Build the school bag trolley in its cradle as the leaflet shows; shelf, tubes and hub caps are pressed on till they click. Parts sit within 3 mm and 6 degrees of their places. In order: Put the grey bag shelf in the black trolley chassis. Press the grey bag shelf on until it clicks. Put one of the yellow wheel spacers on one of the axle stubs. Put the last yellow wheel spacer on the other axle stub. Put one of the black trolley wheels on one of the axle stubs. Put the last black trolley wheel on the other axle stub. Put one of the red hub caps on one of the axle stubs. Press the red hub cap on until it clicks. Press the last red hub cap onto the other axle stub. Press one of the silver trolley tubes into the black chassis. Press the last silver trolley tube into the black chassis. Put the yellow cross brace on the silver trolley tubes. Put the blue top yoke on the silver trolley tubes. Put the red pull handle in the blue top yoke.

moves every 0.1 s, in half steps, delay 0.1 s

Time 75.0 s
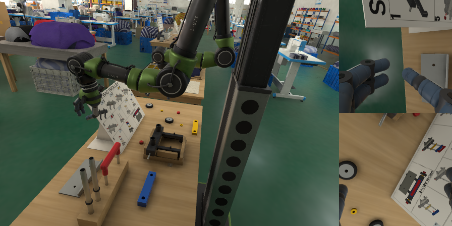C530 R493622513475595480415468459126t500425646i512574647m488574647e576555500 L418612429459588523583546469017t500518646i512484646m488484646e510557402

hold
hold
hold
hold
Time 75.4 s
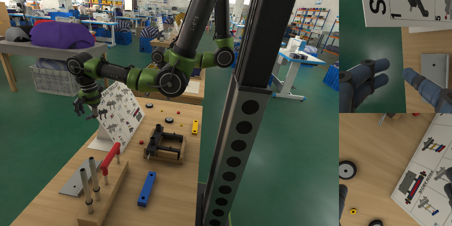C530 R492622513475595480415469459126t500425646i512574647m488574647e575556500 L417613429459588523583546469017t500518646i512484646m488484646e509556402

hold
hold
hold
hold
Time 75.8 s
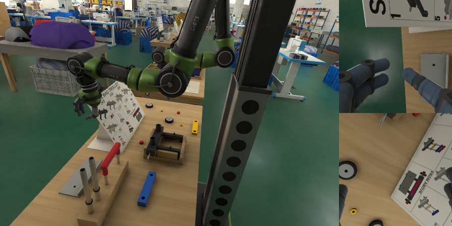C530 R492622513475595480415468459126t500425646i512574647m488574647e575556500 L417613429459588523583546469017t500518646i512484646m488484646e509556402

hold
R503504499 L503504499
R503516499e500518500 L503516499e500518500
R503536499e500536500 L503534499e500536500
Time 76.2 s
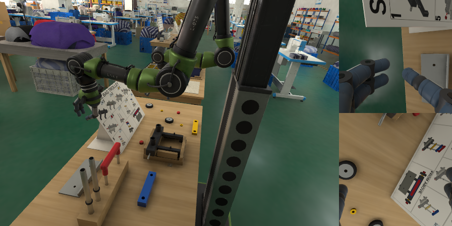C530 R492622513475595480415469459126t500425646i512574647m488574647e575556500 L417613429459588523583546469017t500518646i512484646m488484646e509556402

R503552499e498552499 L503552499e500552500
R500558500e497558501 L500558500e500556500
R500554500e500558500 L500554500e500558500
R500540500e500548500 L500540500e500548500
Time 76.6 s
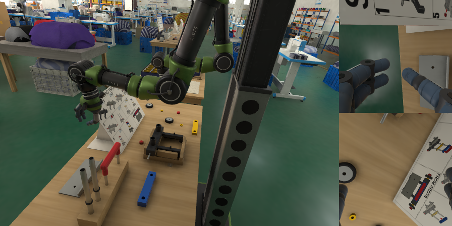C530 R492630513475595480415469459126t500425646i512574647m488574647e575562500 L417621429459588523583546469017t500518646i512484646m488484646e509563402

R503522499 L503522499
hold
hold
hold
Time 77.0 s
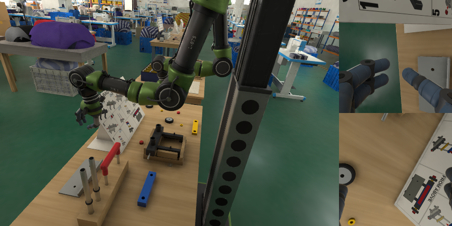C530 R492634513475595480415469459126t500425646i512574647m488574647e576568500 L417625429459588523583546469017t500518646i512484646m488484646e509569402

hold
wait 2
L514520480498496496500
L527540458494494490500
L536564435491490483500
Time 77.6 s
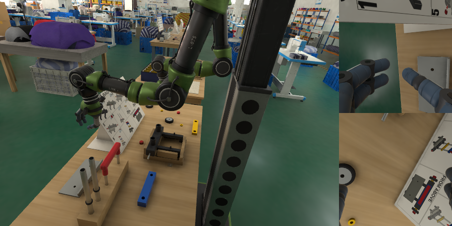C530 R492634513475595480415469459126t500425646i512574647m488574647e575568500 L417625428459589523583546469017t500518646i512484646m488484646e510569402

L540574421491488480500
L537584415488484477500
L533588413487484476500
L527588416486482473500
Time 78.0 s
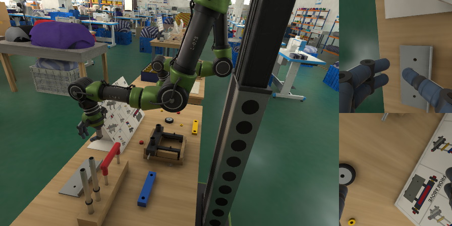C530 R492634513475595480415469459126t500425646i512574647m488574647e576568500 L423636417467593516589536472017t500518646i512484646m488484646e511569400

L524588421486482473500
L518580434486482473500
L516570449488484474500
L512546468
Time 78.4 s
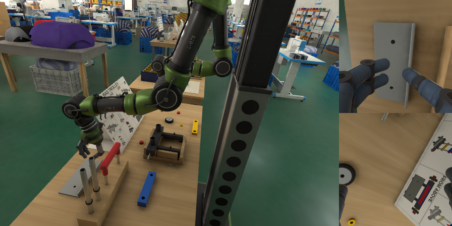C530 R492634513475595480415469459126t500425646i512574647m488574647e575568500 L427651405480598507595521479017t500518646i512484646m488484646e504567398

L507524484494494490500
hold
hold
hold
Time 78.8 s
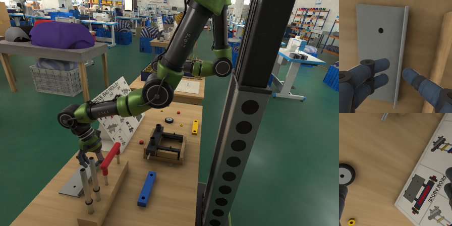C530 R492634513475595480415469459126t500425646i512574647m488574647e576568500 L428657400488599502598512483017t500518646i512484646m488484646e498565398

hold
L503518499
L505536499500502500500
L505550499
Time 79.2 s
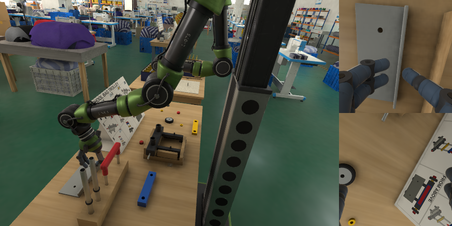C530 R492634513475595480415469459126t500425646i512574647m488574647e576568500 L429657400488599502598512483017t500518646i512484646m488484646e497565398

L505554499
L504548500
L503538499
L503524499
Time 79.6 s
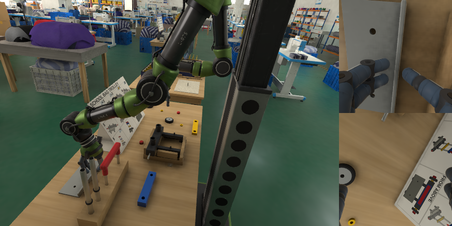C530 R492634513475595480415469459126t500425646i512574647m488574647e576568500 L429665400488599502598512482017t500518646i512484646m488484646e492563398

hold
hold
hold
hold
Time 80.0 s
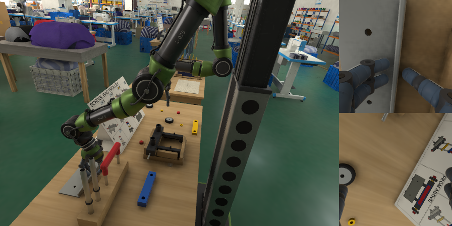C530 R492634513475595480415469459126t500425646i512574647m488574647e576568500 L429669400488599502598512482017t500518646i512484646m488484646e490562399

Lt500496500i500503501m500503501
Lt500495500i500504501m500504501
Lt500495500
Lt500495500i500506500m500506500
Lt500495500i500506500m500506500
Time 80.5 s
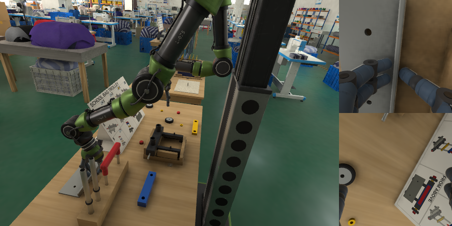C530 R492634513475595480415469459126t500425646i512574647m488574647e576568500 L429669400488599502598512482009t500513646i512487647m488487647e490562399

Lt500495500i500506500m500506500
Lt500500499m500506500
L502500501t500489495i500509496m500509496
Lt500478488i500517491m500517491
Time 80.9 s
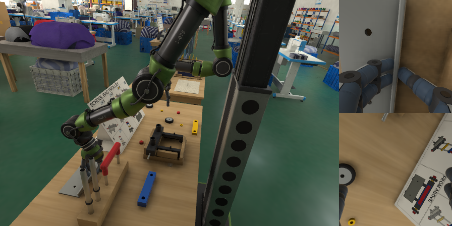C530 R492634513475595480415469459126t500425646i512574647m488574647e576568500 L429668400488599502598512482003t500512646i512491648m488492648e490562399

Lt500470482i500522487m500522487
R503498499500498500500 L502496501
R512494491496490502500 L500486500i500523487m500522487
R522490483494480506500 L502472501
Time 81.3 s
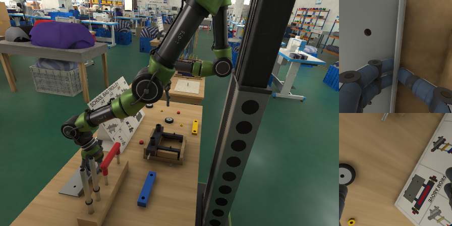C530 R492634513475595480415469458126t500425646i512574647m488574647e576568500 L429669400488599502598512482000t500509645i512492647m488493647e490562399

R529486475491472507500 L501450503501500503500
R530482473491470507500 L501432505502498508500
R532482473491468507500 L496406514502496520500
R532482473490468508500 L495388525503492530500
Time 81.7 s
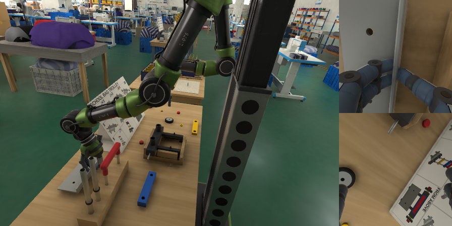C530 R496632509476593472422464448126t500425646i512574647m488574647e580566499 L429661401486599503597514483000t500509644i512492647m488492647e495564398

R534482471490466508500 L495372532503490539500
R532482473490466508500 L499362537504490544500
R532482473490466508500 L507356535506490545500
R532482473490468508500 L516354533507490546500
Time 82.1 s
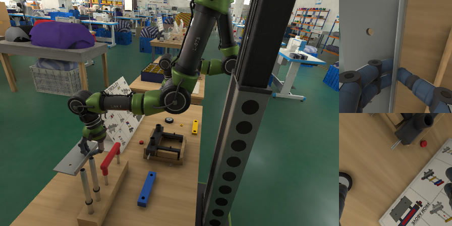C530 R501629505478590463435458437126t500425646i512574647m488574647e586564499 L427642406467594503593533488000t500509644i512492647m488492647e512570398

R534482471490468508500 L528356528507490546500
R532482470490468508500 L543360526508490545500
R532482470490466508500 L565370520509490540500
R531482472490466508500 L587384514509490536500
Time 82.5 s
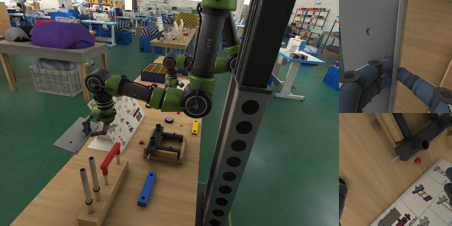C530 R506626500481587455448452429126t500425646i512574647m488574647e591562498 L431619410445583504583555494000t500509644i512492647m488492647e530572397

R532482473491468507500 L610410507508492526500
R531482472491468507500 L627440501508496514500
R534482471490468506500 L637474498506498501500
R531482472489466507500 L642502496503500490500
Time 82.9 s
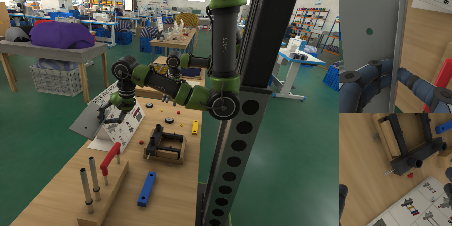C530 R511624496487584448463447423126t500425646i512574647m488574647e596559498 L448606411435576505576565500000t500509644i512492647m488492647e551569393

R531482472489466507500 L639528497501502482500t500474484m500524486
R528484472490468508500 L635548499498504476500
R519488479494478506500 L630562501499504471500
L626572503497504466500
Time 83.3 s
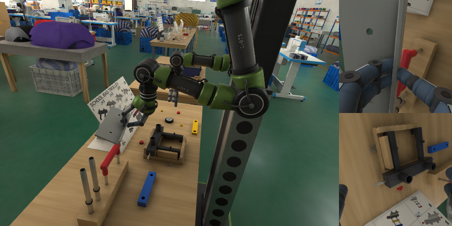C530 R516621491493581442480442421126t500425646i512574647m488574647e600557498 L470610411442581506581558500000t500509644i512492647m488492647e569563387

L622580505496504463500
L616584509496504463500
L602578509495504465500
L583568510498504468500
